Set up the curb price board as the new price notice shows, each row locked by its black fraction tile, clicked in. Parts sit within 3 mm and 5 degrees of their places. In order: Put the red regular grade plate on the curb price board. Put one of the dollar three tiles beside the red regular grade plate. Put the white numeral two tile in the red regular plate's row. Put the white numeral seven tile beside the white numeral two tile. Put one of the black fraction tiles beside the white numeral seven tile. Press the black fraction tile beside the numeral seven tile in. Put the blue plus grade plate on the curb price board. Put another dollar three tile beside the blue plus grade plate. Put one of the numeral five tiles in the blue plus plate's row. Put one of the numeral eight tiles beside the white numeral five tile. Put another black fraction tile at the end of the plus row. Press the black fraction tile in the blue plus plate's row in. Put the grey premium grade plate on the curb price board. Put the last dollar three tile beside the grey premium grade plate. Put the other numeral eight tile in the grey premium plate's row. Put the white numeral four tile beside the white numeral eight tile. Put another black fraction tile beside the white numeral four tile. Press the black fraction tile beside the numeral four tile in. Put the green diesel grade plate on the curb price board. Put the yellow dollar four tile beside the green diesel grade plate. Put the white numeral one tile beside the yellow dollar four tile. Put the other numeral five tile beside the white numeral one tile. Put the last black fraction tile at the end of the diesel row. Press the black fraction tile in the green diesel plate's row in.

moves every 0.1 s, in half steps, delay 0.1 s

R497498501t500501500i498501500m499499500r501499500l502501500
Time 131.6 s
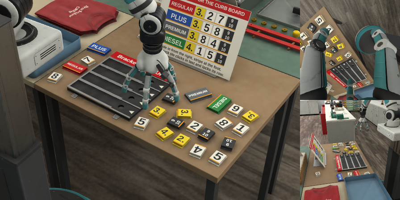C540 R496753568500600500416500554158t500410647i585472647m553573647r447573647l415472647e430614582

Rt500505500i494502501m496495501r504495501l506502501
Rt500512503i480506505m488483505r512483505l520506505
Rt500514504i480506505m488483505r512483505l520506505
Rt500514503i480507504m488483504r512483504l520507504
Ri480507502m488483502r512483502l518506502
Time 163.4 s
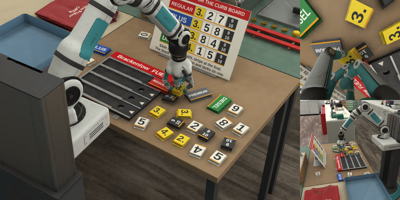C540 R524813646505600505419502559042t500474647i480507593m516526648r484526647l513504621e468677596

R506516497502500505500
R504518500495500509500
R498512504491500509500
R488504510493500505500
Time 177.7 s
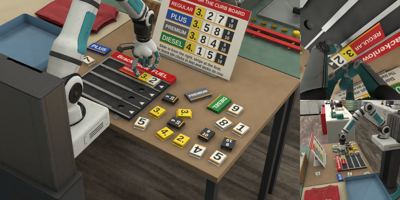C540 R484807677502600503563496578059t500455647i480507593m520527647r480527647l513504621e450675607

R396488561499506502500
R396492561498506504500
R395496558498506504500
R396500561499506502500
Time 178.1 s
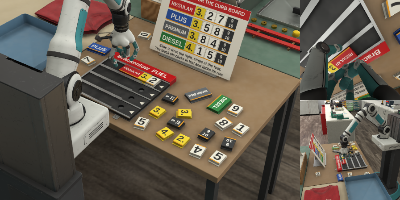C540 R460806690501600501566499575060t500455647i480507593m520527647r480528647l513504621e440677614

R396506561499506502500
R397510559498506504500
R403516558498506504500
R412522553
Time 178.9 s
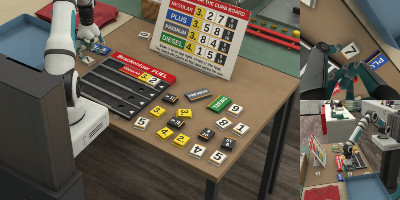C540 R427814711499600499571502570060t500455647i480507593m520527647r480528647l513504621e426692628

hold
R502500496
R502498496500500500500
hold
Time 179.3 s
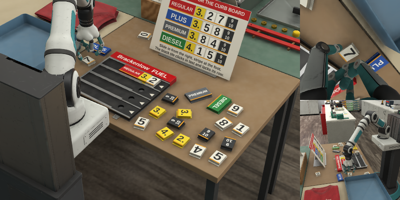C540 R427815711499600499571502570060t500455647i480507593m520527647r480528647l513504621e426692629

hold
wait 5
R503508499
R504520500
R503526499500502500500
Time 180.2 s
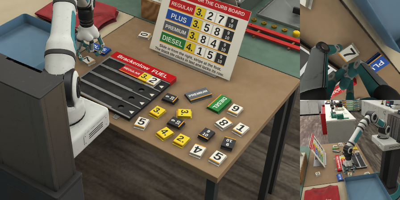C540 R427817711499600499571502570060t500455647i480507593m520527647r480528647l513504621e426693630

R501524498
R501518498
R502510496
hold
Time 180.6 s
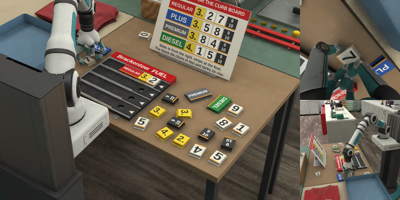C540 R427821711499600499572502570060t500455647i480507593m520527647r480528647l513504621e426696631

R499498497
R499498497
hold
Rt500511500m496494500r504493500
Rt500519500m495492499
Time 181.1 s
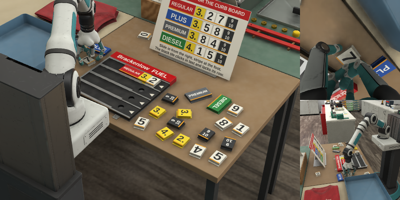C540 R427821711499600499572502570057t500457647i480507593m519527647r481527647l513504621e426696631

R501498498t500518499m496494499
Rt500511499
Rt500514497m498497499r502497499
Rt500519495m498495499r503494498
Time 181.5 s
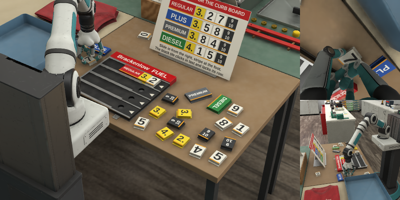C540 R427821711499600499572502570043t500470648i480507593m516524647r483524648l513504621e426696631

Rt500524491m497493498r504492497
Rt500525488m497489496r505488495
Rt500525485m497485494r505483493
Rt500523486m497481492r504480492
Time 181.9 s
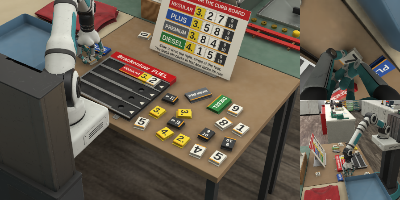C540 R427821711499600499572502570043t500474649i480507593m516526648r484527648l513504621e426696631

hold
hold
hold
R500480496
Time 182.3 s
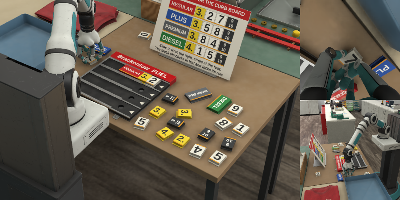C540 R428821711499600499572501570042t500474648i480507593m516525647r484526648l513504621e426696631

R502460496
R508442493502504501500
R522440484500510500500
R549454467500524500500
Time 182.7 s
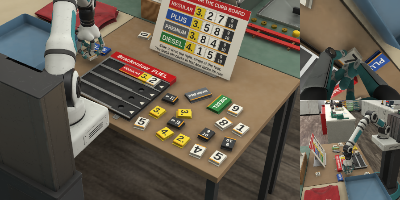C540 R429813710499600499573501568042t500474648i480507593m516525647r484526648l513504621e427691628

R574472448501536498500
R594482436501546498500
R601484431503550499500
R605486428503552499500
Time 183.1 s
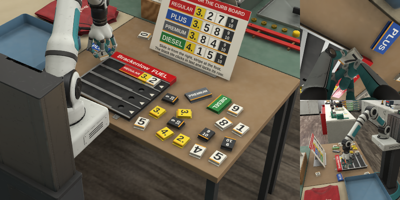C540 R448807697499600501592500540042t500474648i480507593m516525647r484526648l513504621e435680618

R605488428501552498500
R605492428501552498500
R605498428503550499500
R605502428503550499500
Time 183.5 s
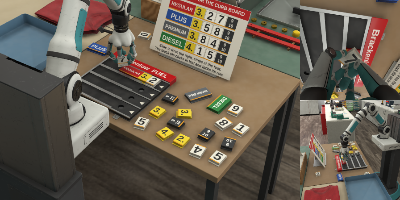C540 R471805682500600503600500502042t500474648i480507593m516525647r484526648l513504621e445675609

R605504428503552499500
R605506428503552499500
R604510430503550499500
R598514432503548499500
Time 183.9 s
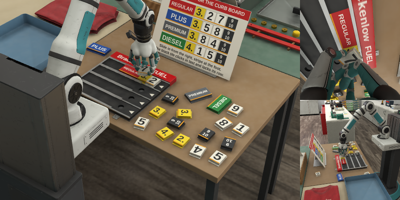C540 R494807667501600505593500464042t500474648i480507593m516525647r484526648l513504621e454673602

R589518438503544499500
R568520452503534499500
R546518468501524498500
R523512485501512498500
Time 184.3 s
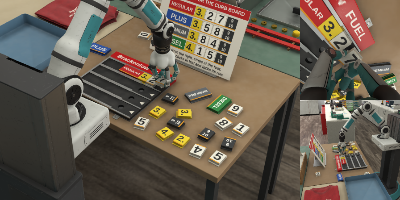C540 R509811657502600506581502442042t500474648i480507593m516525647r484526648l513504621e461675600

R507506495
hold
R499500497
hold
hold
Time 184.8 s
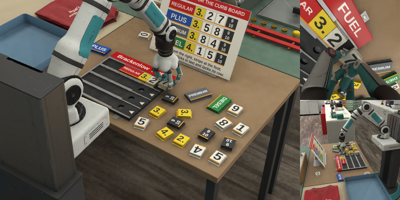C540 R511813656503600506579501439042t500474648i480507593m516525647r484526648l513504621e463676600

hold
hold
R498500499
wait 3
R499506497
R500512500497502501500
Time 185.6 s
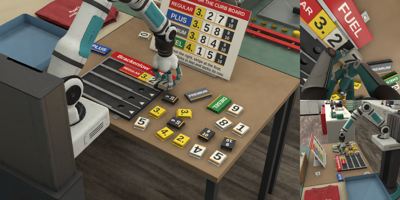C540 R511813656503600506580501439042t500474648i480507593m516525647r484526648l513504621e463676600

R499514502493500505500
R497510505491500509500
R489506508499500502500
R479500510508500493500
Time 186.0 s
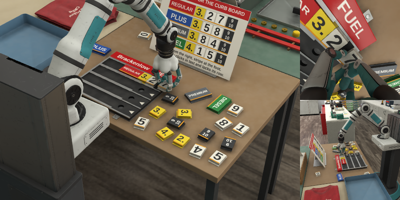C540 R510816657500600502579501439042t500474648i480507593m516525647r484526648l513504621e464679603

R475498509508500493500
R477500510
R481502510
R479500510499500502500
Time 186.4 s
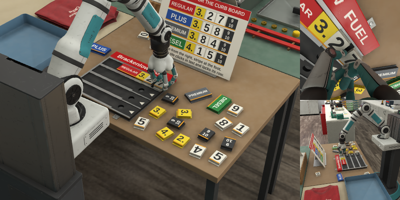C540 R505817660503600506579501439042t500474648i480507593m516525647r484526648l513504621e461677603

R478500511495500504500
R479502514492500507500
R475504518493500505500
R471502521495500504500
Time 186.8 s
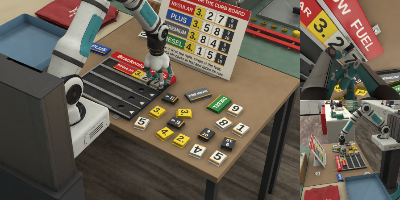C540 R501817662501600502579501439042t500474648i480507593m516525647r484526648l513504621e461679606

R475500518
R478500516
R483500511
R486500509
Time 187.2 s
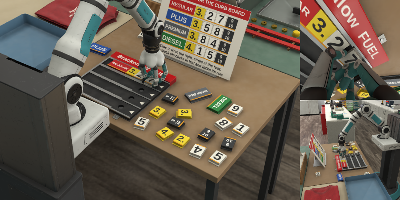C540 R495817667499600500579501439042t500474648i480507593m516525647r484526648l513504621e458680609

R491500504
hold
hold
hold
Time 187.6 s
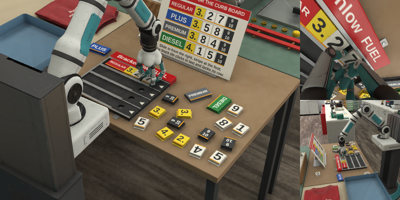C540 R494817668499600500579501439042t500474648i480507593m516525647r484526648l513504621e458680609

Rt500483499m505502498r494501498
Rt500488497m508504498r490503498
R501498498t500489495m509504498r490503498
Rt500484497m504504500r495503500
Rt500484501m498500501r502502501
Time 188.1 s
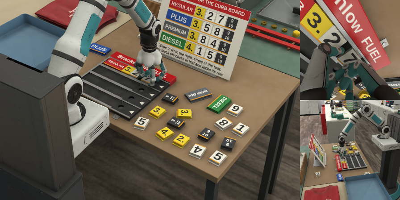C540 R494818669499600500579501439058t500461644i480507593m524527645r476527645l513504621e458680609

Rt500487504m496499502r508500503
Rt500493504m496498501r511498501
Rt500493505r504498501
Rt500493505r499499500
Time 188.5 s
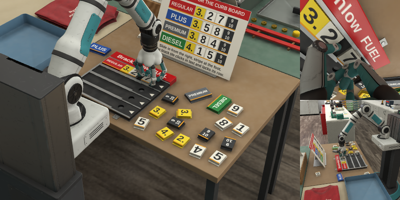C540 R494817668498600501579502439060t500451647i480507593m520527647r484527647l513504621e458680609

Rt500492504r496500500
Rt500492501
Rt500491497
R497500501t500490494
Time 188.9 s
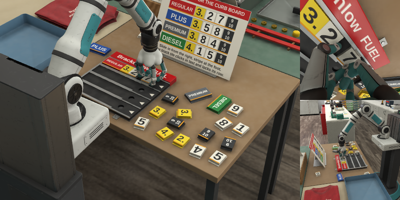C540 R494817668498600501579502439061t500451650i480507593m520527647r481526647l513504621e458680609

R497488501t500489493
R496474500t500490493
R496464498500494500500t500493497
R503462495500484500500t500503502
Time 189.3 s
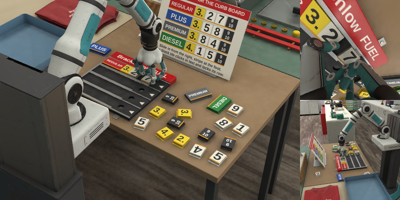C540 R494814668499600500580501439067t500442641i480507593m520526646r481526647l513504621e456678607

R509472487500466500500t500508505
R514486482501448498500t500508505
R515494481501434498500
R514494478500426500500t500503501
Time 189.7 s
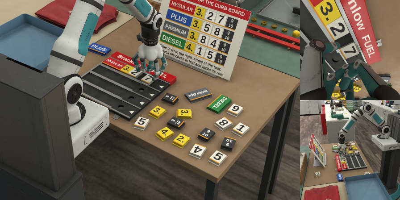C540 R496809666499600500594501466062t500449646i480507593m520527646r481526647l513504621e456675604

R515494476500424500500
R517494475500426500500
R516496477500426500500
R515496476500424500500
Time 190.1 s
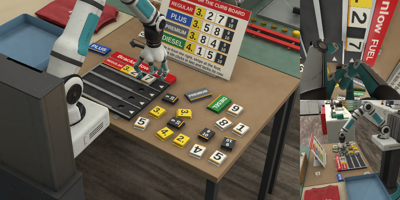C540 R499808661499600500598501522061t500451646i480507593m520527646r481526647l513504621e457674602

R515498476501424498500
R516498477501424498500
R516498477500424500500
R515498476498424499500
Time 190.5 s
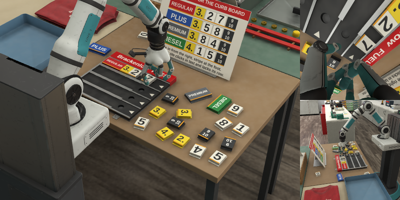C540 R502808657500600500570500572061t500451646i480507593m520527646r481526647l513504621e459673599

R515498476498424499500
R515498476500424500500
R516500477500426500500
R516500479500426500500
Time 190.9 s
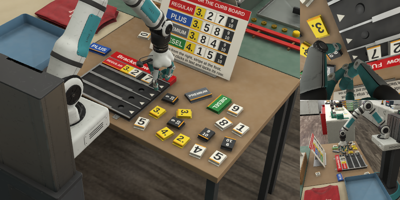C540 R506808652500600500520500598061t500451646i480507593m520527646r481526647l513504621e460673597

R514502478500424500500
R515502476498424499500
R515502476498424499500
R515502476500424500500
